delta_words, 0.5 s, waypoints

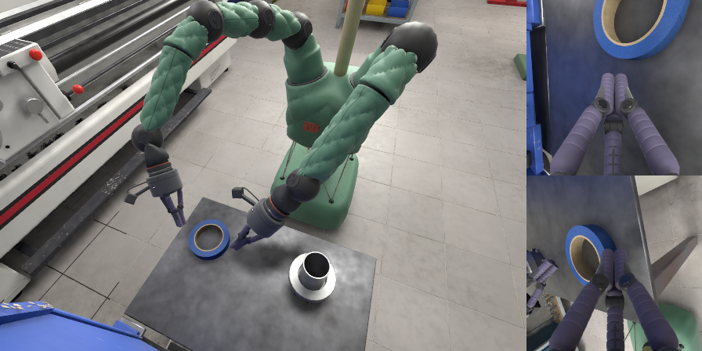R -246 613 338, 27 74 -61, -91 41 9, 2. L -85 611 269, -67 69 -26, -6 30 95, 2. Camera 661, -2 77 63, 100 2 0

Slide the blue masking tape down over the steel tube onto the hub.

R right 2 near 1 close 2 L right 1 up 1 close 2
